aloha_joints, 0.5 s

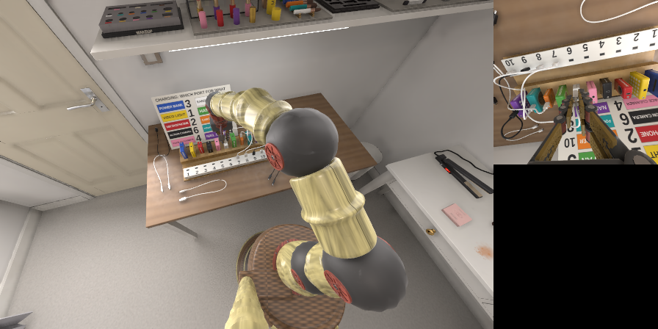R joints -31 1 49 71 -8 45 28, 594 311 161, 24 3 -97, -14 99 -1, 11. Torso joints 131. Base. Camera 44 196 826, 51 0 -86, 1 -100 0
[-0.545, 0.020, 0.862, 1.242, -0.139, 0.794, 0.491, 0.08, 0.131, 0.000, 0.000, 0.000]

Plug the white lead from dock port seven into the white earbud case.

[-0.522, 0.104, 0.859, 1.180, -0.123, 0.709, 0.343, 0.02, 0.131, 0.000, 0.000, 0.000]
